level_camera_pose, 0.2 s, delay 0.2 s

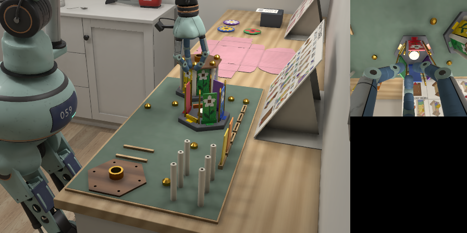R 46 442 1163, 6 100 -3, 76 -3 65, 18, tips 0 -17 147, 15 8 147, -15 9 146. Base. Camera 634, 0 46 89, 100 0 0
R511610541506600497576497565018t500500500i500500500m500500500 B500500500

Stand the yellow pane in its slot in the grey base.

R519613518503600498576499565018i500501500
